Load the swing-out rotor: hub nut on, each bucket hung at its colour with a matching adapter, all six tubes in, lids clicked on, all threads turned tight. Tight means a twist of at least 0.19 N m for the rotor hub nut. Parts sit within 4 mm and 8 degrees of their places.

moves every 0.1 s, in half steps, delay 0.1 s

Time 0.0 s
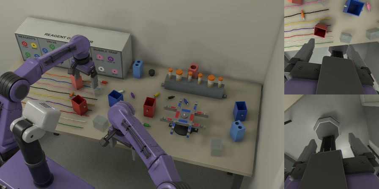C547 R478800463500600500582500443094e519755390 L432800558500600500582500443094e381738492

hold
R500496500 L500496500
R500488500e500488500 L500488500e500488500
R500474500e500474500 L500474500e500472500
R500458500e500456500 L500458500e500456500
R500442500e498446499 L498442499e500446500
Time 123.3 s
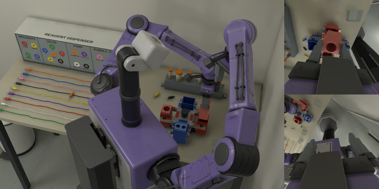C547 R565716461500600500550500413094e555699387 L563802526500600500470500405051e493735570

L499514502
L499528502500502500500
L498536503e505522506
L500534503e505522506
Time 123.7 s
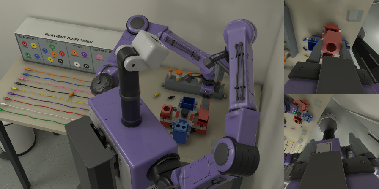C547 R565716461500600500550500413094e555699387 L563805526500600500470500405051e493737571

L499530502
L500526500
L498518499
hold
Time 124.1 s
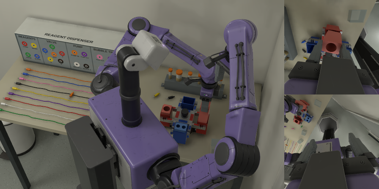C547 R565716461500600500550500413094e555699387 L563809527500600500469500405051e494739571

hold
hold
L500494500
L498478499
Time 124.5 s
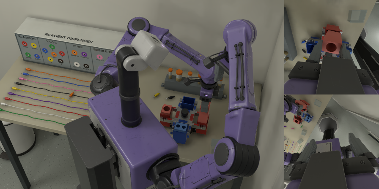C547 R565716461500600500550500413094e555699387 L563809527500600500469500405051e494739571

L498460499
L498450499
L498460499
hold
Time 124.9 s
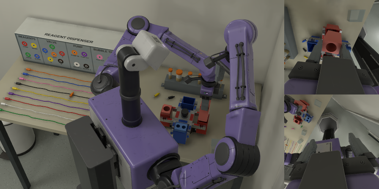C547 R565716461500600500550500413094e555699387 L563805527500600500469500405051e493737571

hold
L502496501
hold
hold
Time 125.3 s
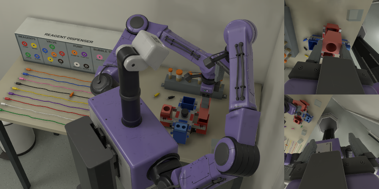C547 R565716461500600500550500413094e555699387 L563802527500600500469500405051e492735570

L500510497504500498500e504508501
L498524496507500498500e507512501
L498534496
L498536499
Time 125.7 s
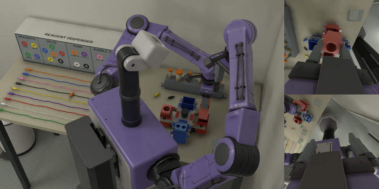C547 R565716461500600500550500413094e555699387 L563803526501600501469502405051e493736570

L498534499
L498530499
L500520500
L500512500
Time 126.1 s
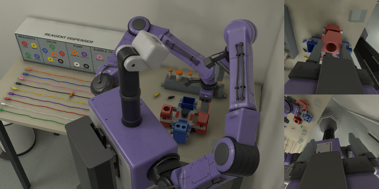C547 R565716461500600500550500413094e555699387 L563809526501600503469503405051e494738571

hold
hold
hold
L500494500
L500478500
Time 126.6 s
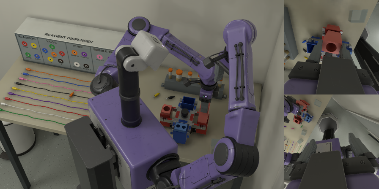C547 R565716461500600500550500413094e555699387 L563809526501600503469503405051e494738571

L500460500
L500450500e494480495
L498460499e495484496
Le498494499
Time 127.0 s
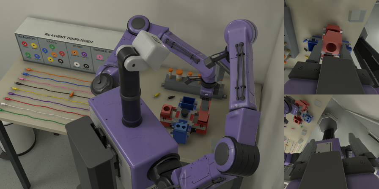C547 R565716461500600500550500413094e555699387 L563805526501600503469503405051e493736570

hold
hold
hold
L500498500
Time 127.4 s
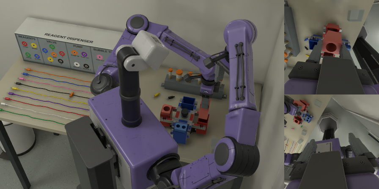C547 R565716461500600500550500413094e555699387 L563802526501600503469503405051e493735570

L500498500503500500500
L500500500507498498500
L502502501511496496500
L500504500511494496500
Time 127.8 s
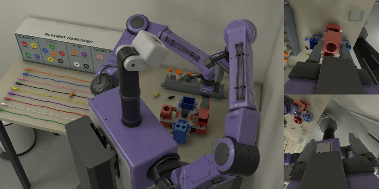C547 R565716461500600500550500413094e555699387 L563802526502600506470506405051e493734569

L500504500511494496500
hold
hold
hold
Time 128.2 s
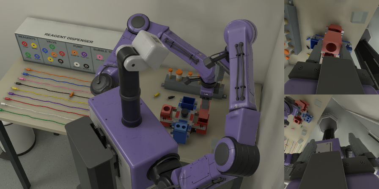C547 R565716461500600500550500413094e555699387 L563802526504599510473511404051e494733569

hold
L498514499
L498526499
L498534499
L498532499
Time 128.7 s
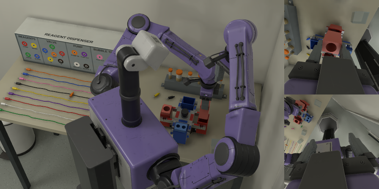C547 R565716461500600500550500413094e555699387 L563805526503599510473511404051e494734569

L500528500e508518503
L500526500
hold
hold
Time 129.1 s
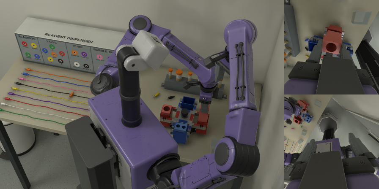C547 R565716461500600500550500413094e555699387 L563809526503599510473511404051e495736569

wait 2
L498500499
hold
L500504500
L500524500
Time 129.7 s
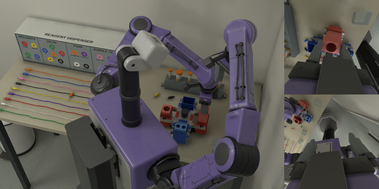C547 R565716461500600500550500413094e555699387 L563810526504599510473511404051e495737569

L500550500
L500572500e518536503
L502580501e520544503
L500574500
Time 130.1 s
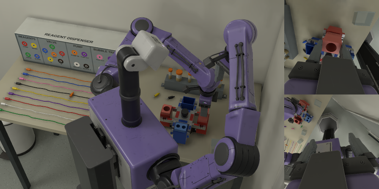C547 R565716461500600500550500413094e555699387 L563818526503599510473511404051e497741570

L500558500
L500536500
L500518500500500500511
hold
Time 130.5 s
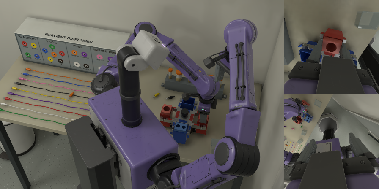C547 R565716461500600500550500413094e555699387 L563827527503599510473511404051e499745570

hold
hold
hold
hold
L501472498496500502500
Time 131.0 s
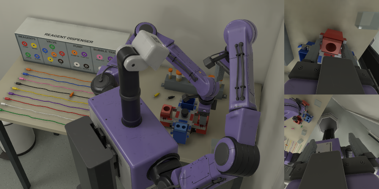C547 R565716461500600500550500413094e555699387 L563827526503599510473511404062e499745570

L508448496490496503500
L534440489488484503500e510480487
L562454482490470503513e539488469
L588480477493458502500
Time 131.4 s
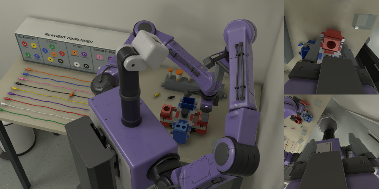C547 R565716461500600500550500413094e555699387 L566820526502600506477506403064e498742570

L601500474494452501500
L606512474496448499500
L608516475496448499500
L608518475497448498500e576528425
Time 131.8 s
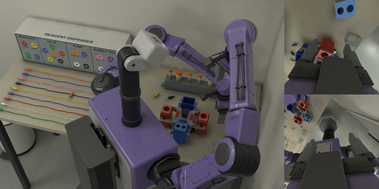C547 R565716461500600500550500413094e555699387 L583820521499600503505503400075e512743559

L605520475497448498500e573538422
L594518477497454498500
L577516482497462498500
L551510486497476498500
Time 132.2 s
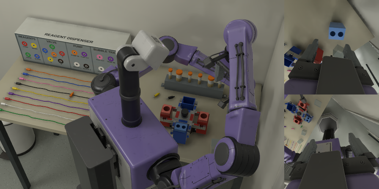C547 R565716461500600500550500413094e555699387 L596823518499600501528502404075e520747550

hold
hold
hold
L502500501
